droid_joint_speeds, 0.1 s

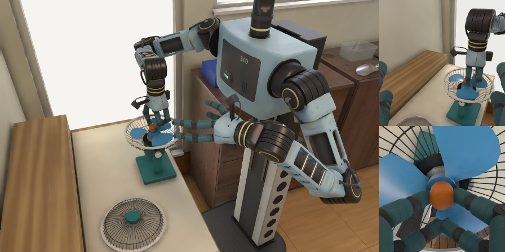R joints 61 44 -67 128 74 -104 158, 354 -121 222, 1 0 -100, 18 -98 0, 18, tips 16 -17 129, 19 17 130, -19 5 126, -19 -4 126. L joints -13 36 30 144 -70 68 -128, 361 158 425, 39 -91 -15, -92 -39 -4, 112, tips 19 66 131, 19 -66 131, -19 -66 131, -19 66 131. Torso joints 764. Base. Camera 692 728 883, -39 -71 -59, -88 47 2

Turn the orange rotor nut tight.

[0.02, 0.02, 0.04, 0.06, 0.06, -0.04, 0.03, 1.00, -0.028, -0.190, 0.090, 0.010, 0.290, 0.160, 0.000, 0.230, 0.140, 0.000, -0.200, 0.140, 0.00, 0.00, 0.00, 0.00, 0.00, 0.00, 0.00, 0.00, 0.000, 0.000, 0.000, 0.000, 0.000, 0.000, 0.000, 0.000, 0.000, 0.000, 0.000, 0.000, 0.000, 0.000, 0.000, 0.00]
